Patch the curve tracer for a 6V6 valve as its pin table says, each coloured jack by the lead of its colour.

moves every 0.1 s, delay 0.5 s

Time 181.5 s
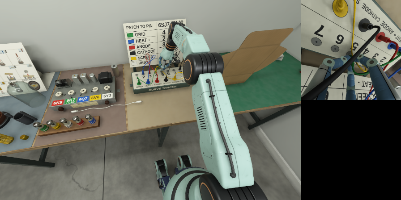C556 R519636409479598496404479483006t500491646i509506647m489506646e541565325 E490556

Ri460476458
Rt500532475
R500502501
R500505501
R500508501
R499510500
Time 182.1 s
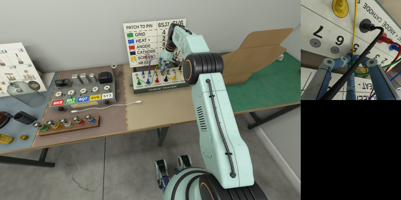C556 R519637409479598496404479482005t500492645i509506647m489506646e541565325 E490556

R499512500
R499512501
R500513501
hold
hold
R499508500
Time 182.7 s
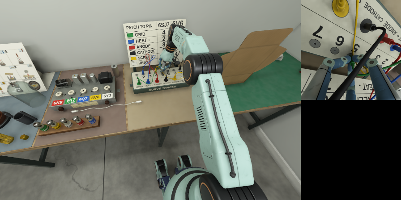C556 R519639409479598496404479482005t500492645i509507647m489506646e541566326 E490556

R499503500
R499502500
R499501500
hold
hold
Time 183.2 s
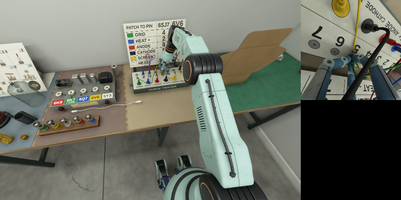C556 R519639409479598497404479482005t500492645i509507646m489507646e541566326 E490556

R499500500
R499499500
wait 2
Rt500528479i463478464m536479466
R500500500t500513490i479487482m522488483
Rt500494499i501499497m501500497
R500500501t500488501i509505500m493505500
R500497501t500488502i510506501m492506501
R501492500i510506501m492505502
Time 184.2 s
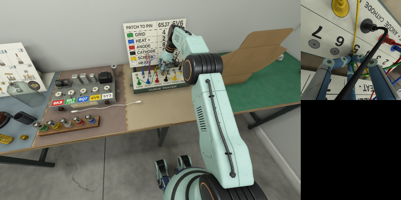C556 R519639409480598496404479483005t500492645i509506647m489506646e541566325 E490556

R501478497t500498501i504502501m497502501
R502462495i500500501
R502448493i498499500
R502440491500501499500
R501437486501504494500
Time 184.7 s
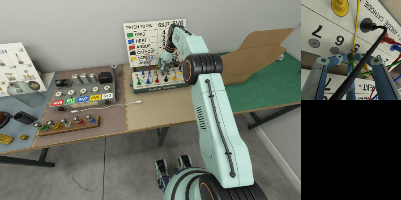C556 R519637409479598496404479483028t500478646i519511646m481511646e541565325 E490556

R498443478502506489500
R490465462497507484500
R485490447492507481500
R482511442490506477500
R481522442490504475500
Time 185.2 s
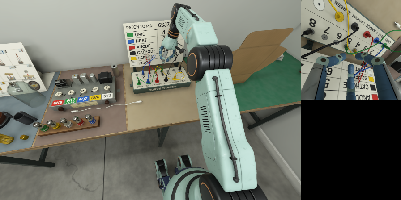C556 R520610404483599498403483485028t500478647i519511647m481511647e541553319 E490556

R479528442492501473500
R476530443495498472500
R470532449500494472500
R462537456503490473500
R455539467507487476500
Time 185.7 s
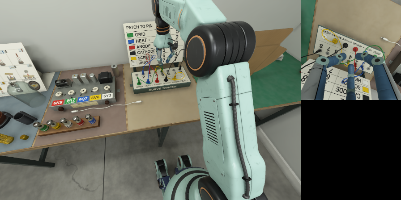C556 R514605378519597488402519496028t500478647i519511647m481511647e530534304 E490556

R451540476510486480500
R451543481511487484500
R456544486510489488500
R470541492506493493500
R484535496
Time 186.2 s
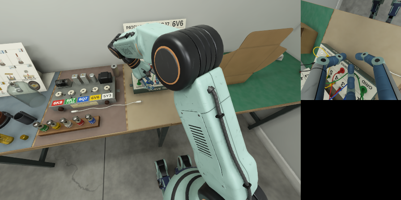C556 R495624351568573500427567485028t500478647i519511647m481511647e509537296 E490556

R495520499
R499507499500499501500
hold
hold
R499504506t500501500
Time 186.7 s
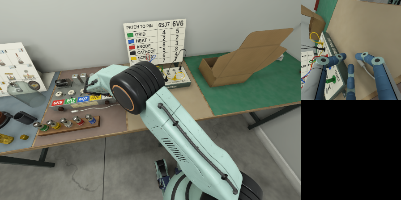C556 R479644347578560518441580485028t500478647i519511647m481511647e489555294 E490556

R498509510500499501500t500506498i494496497m506496497
R499511508t500502500i498499500m502498500
R500511503t500506498i493496497m507496497
R500509500t500499500i502501501m498501501
R500506500t500498500m498501501
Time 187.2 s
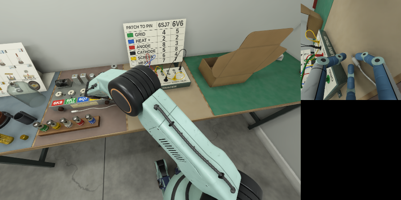C556 R478646347577561519441579485028t500479647i519511647m481511647e488557295 E490556

R500503500t500497501
Rm499501501
Ri502502501
Ri502503502
Ri491496500m509496500
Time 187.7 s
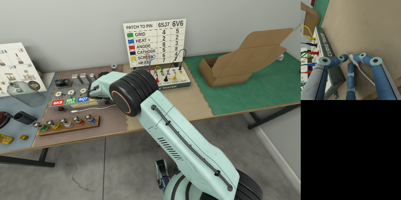C556 R478651349576562520440579484020t500482646i516509645m484509646e487561296 E490556

Ri484492492m516492492
Rm514493493
Ri489496493
Ri490500496m510500496
hold
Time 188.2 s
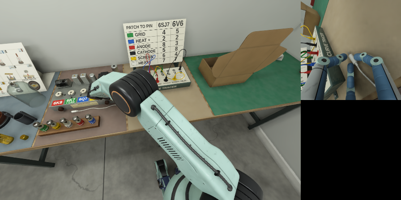C556 R478651349576562520440579484019t500481646i515507646m485508646e487561296 E490556

Ri490501496
hold
hold
hold
R502481499499500502500
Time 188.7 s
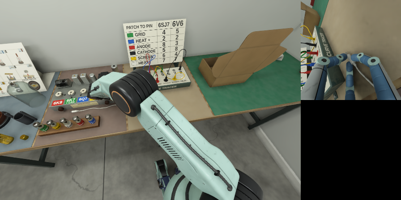C556 R478651349576562520440579484013t500481646i512503644m488503645e487561296 E490556

R506463498498502504500
R521455493495505508500
R538457488491508511500
R552467484488511512500
R559479482487513513500
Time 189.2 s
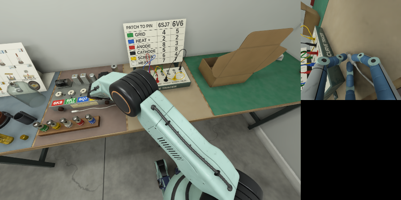C556 R478648349576563519439578484013t500481646i512504645m488504645e489558295 E490556

R562485480487517515500
R563487479489520516500
R564488479492522518500
R565487479495525519500
R564487479499528519500
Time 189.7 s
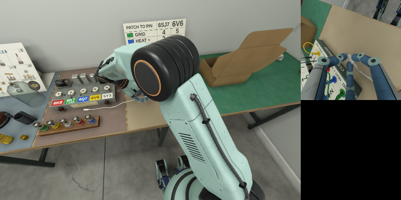C556 R499630342563578497423562484013t500481646i512504645m488504645e511533292 E490556

R564488478503531519500
R563488478507533517500
R562488478510534514500
R561489477514535511500
R559489479516535508500
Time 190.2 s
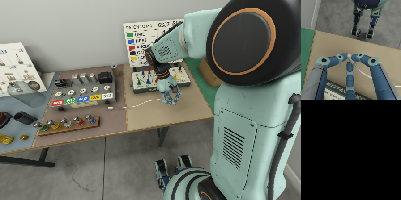C556 R533623329524591467406530516013t500481646i512504645m488504645e539516282 E490556

R557489486517533505500
R552490499518529503500
R529494525518518502500
R504498549518506503500
R488501560517499503500
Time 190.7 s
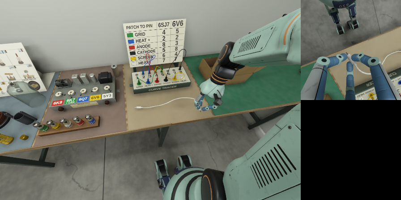C556 R565617318481598489433496574013t500481646i512504645m488504645e549506259 E490556

R481502563516497503500
R478502563515497503500
R477503563515497503500
R477503562514497502500
R476503563513498502500
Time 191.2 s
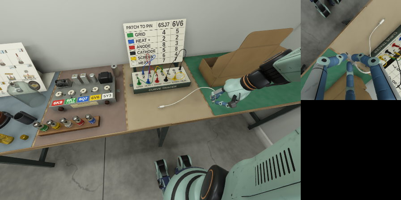C556 R576614335475593527457464583013t500481646i512504645m488504645e551506259 E490556

R476504563512498502500
R477506559510498501500
R481510548507498501500
R485513534504499501500
R491510518
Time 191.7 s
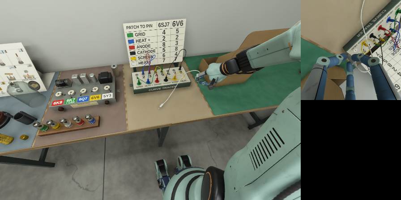C556 R565615370469582548456443569013t500481646i512504645m488504645e556512275 E490556

R495504506
hold
hold
hold
R499501500
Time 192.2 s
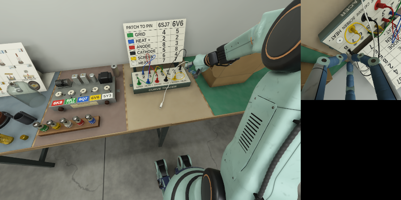C556 R557620391468577556456436563013t500481646i512504645m488504645e557520289 E490556

hold
R499507500
R500518500
R500526500
R500529499
R500523499
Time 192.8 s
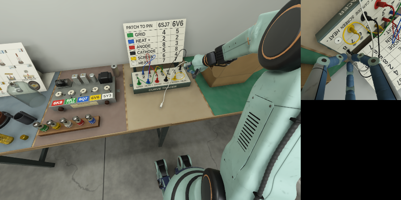C556 R557620392467576556456435562013t500481646i512504645m488504645e557520290 E490556

R500511499
hold
hold
hold
R499502501501500501500
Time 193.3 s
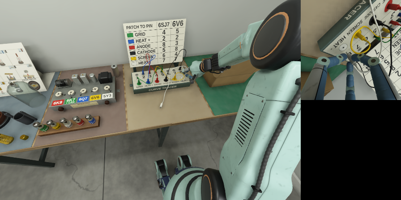C556 R557632391467576556456436562013t500481646i512504645m488504645e559524296 E490556

R499504501502500501500
R499505501502500501500
R499505500
R500506500
R500506500
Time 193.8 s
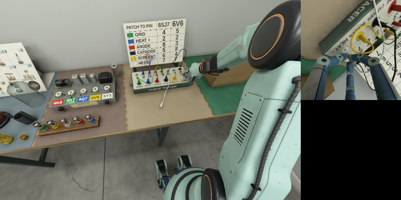C556 R556633391467576556456435562013t500481646i512504645m488504645e559525296 E490556

R500504500
hold
hold
R500501500
R500502500500501501500
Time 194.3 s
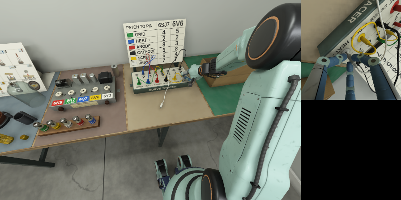C556 R556636391466574557456433561013t500481646i512504645m488504645e559526298 E490556

R500504500
R500505500
R500506501
R500506501
R499505500
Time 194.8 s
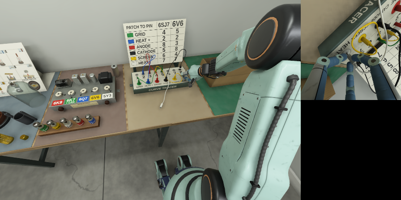C556 R556636391466574558457433561014t500481646i512504645m488504645e559526298 E490556

hold
hold
R500504501
R500504501500500500500
R500503500502500501500
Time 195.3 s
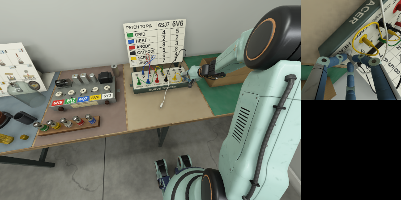C556 R556638392466574558458433561014t500481646i511507644m488506645e560527299 E490556

R500503499503500502500
R500503499504499502500
R501503499504499501500
R501504499503500501500
R500505500
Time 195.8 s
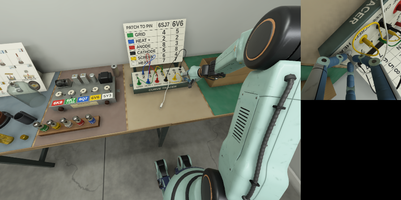C556 R556638391465573559458432560014t500481646i511507644m488506645e560527299 E490556

R500506500
R500506501
Rt500497501
R500505501
hold
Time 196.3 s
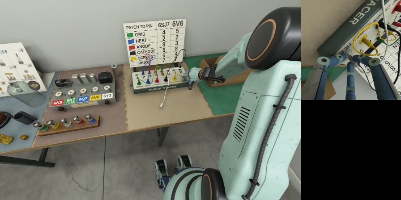C556 R556638391463568563460427555013t500482646i511507644m488506645e561528300 E490556

hold
R500503501t500493502i511505502m491507501
R500501501499500499500t500491503i513506503m490508502
R500500501495500498500t500490503i513506503m489508502
R500499501492501496500t500489503i507503501m496502501
R499499501491501495500t500489503m501499500
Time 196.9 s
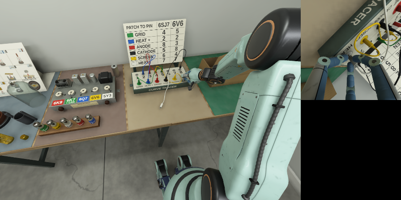C556 R556639391463568563460427555012t500484645i511507644m488506645e561528300 E490556

R499499501490501495500t500489503i501501500
R498499501491501496500t500490503i500501501
R499499502492501496500i499500501
R498499502491501496500t500492503
R498499502491501496500i498500500
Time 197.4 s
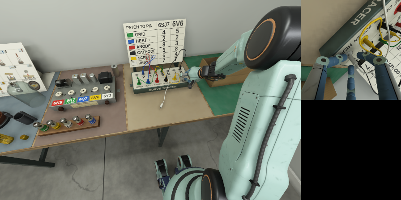C556 R556638391467576557457435562032t500480645i523512647m479513647e559527299 E490556

R498499502491501495500
R499499503491501495500t500496501i499500499
R498498503490501495500t500498501i499500499
R498498503489502494500t500501500
R497498504487502493500t500505499
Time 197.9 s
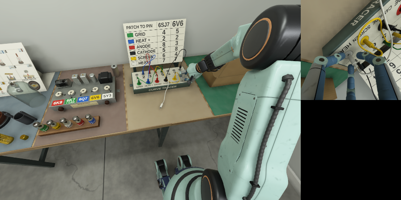C556 R556637391474586544453449572033t500474647i521512647m480512647e557527299 E490556

R498499504486502493500t500506498
R500500502490502495500
hold
hold
Ri501500501
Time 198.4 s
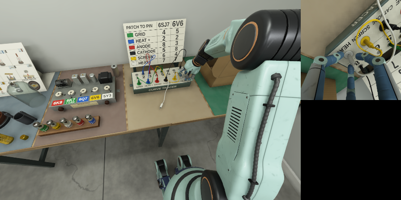C556 R555637393485595526451470582032t500473648i519511646m480512647e554531303 E490556

Rt500505500i497498501m504497500
hold
R500499500t500505500i495497500m504497500
Rt500505500i495497500m505497500
Rt500505500i495497500m505498500
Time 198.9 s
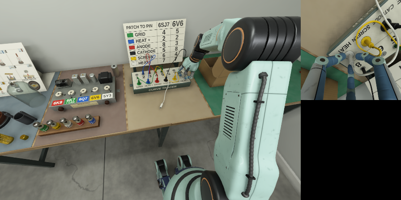C556 R555637393489598518451479585029t500477647i519511646m480512647e553533306 E490556

Rt500505500i495497500m505498500
Rt500505500i495497500m505497500
Rt500503500i499499499m501500499
Rt500510494i485492491m514492491
Rt500520487i473485479m527485480
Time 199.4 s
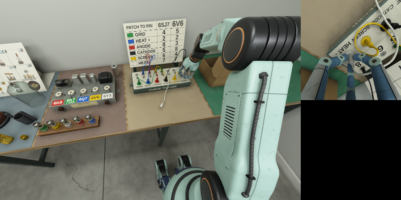C556 R555636393489598518451479585014t500485647i513507647m487508647e553533306 E490556

Rt500527480i465480468m534480469
R500502500t500526482i467481470m533481471
R500505500m533481471
R500508500
R500511501
R500513501
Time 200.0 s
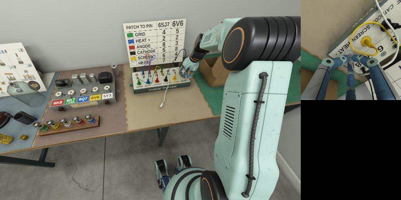C556 R555637393489598518451479585007t500489646i510505646m489506646e553533306 E490556

R500515500
R500515500
hold
R499507501
R499502501
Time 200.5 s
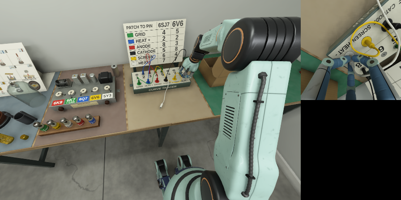C556 R555638393489598518451479584006t500491645i509506646m489507646e553534307 E490556

R500500501
R500498501
hold
hold
Rt500520488i474485480m526485480
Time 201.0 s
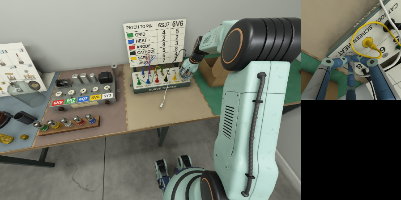C556 R555639393489598518451479584006t500491645i509505646m489506646e553534307 E490556

R500499500t500507497i490494495m510494495
Rt500499500i501500500m499500500
Rt500497500i502502500m498502500
R500498500t500496499i504502499m496502499
R500493500t500491500i508505500m493504500
R500479498m494504500
R500465495t500495501i504503500m497502500
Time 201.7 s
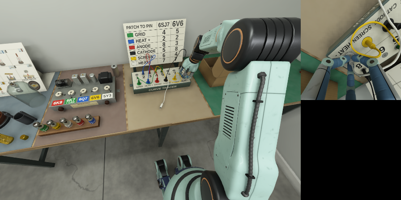C556 R555638393489598518451479585008t500489646i510505647m489506647e553534306 E490556

R501452492m499501500
R500443490499501500500
R494444484497507503500
R486455476494514507500
R476483470485518509500
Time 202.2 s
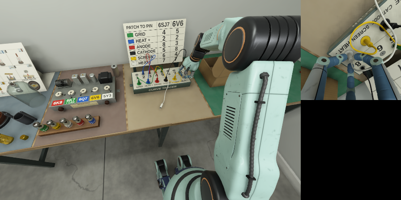C556 R555632392489598518451479585026t500479646i518510647m482510646e553530302 E490556

R467510465476521510500
R465527467471522509500
R467532469469521507500
R468534469467520504500
R468534469466518502500
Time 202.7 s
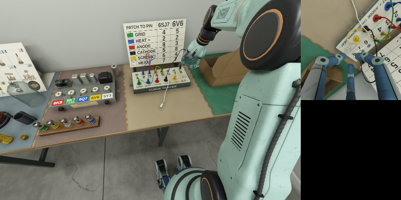C556 R551605383485598514465482592027t500478646i518510646m481511646e551521291 E490556

R467534469465516499500
R466536469465514497500
R467539469467511495500
R470541471470507494500
R479538480482503496500
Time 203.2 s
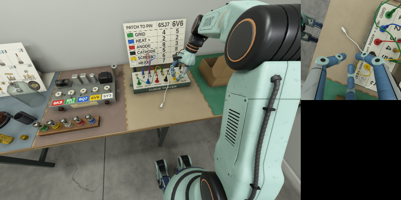C556 R531621362470588464506540592027t500478646i518510646m481511646e548532304 E490556

R488533489493501499500
R496519495
hold
hold
hold
